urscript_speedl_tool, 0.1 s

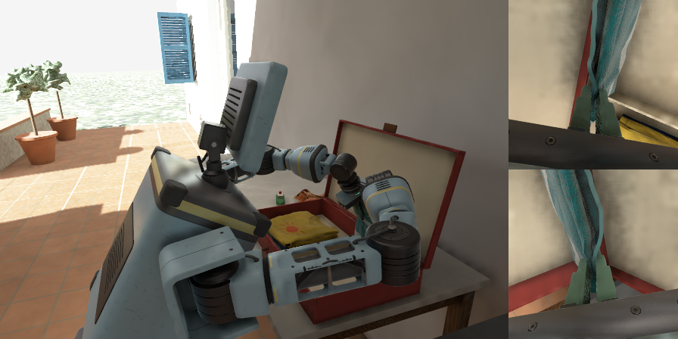R 426 518 864, 41 90 13, 85 -43 30, 9. L 365 519 1034, 40 90 13, -86 43 -29, 8. Base. Camera 1480, -1 31 95, 100 3 0

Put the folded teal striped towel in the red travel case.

speedl(in_tool([0.000, -0.032, 0.034, 0.00, 0.00, 0.00]), a=5) # right
rq_move(244) # right
speedl(in_tool([0.005, 0.028, 0.034, 0.00, 0.00, 0.00]), a=5) # left
rq_move(243) # left
set_base([0.000, 0.000, 0.00])
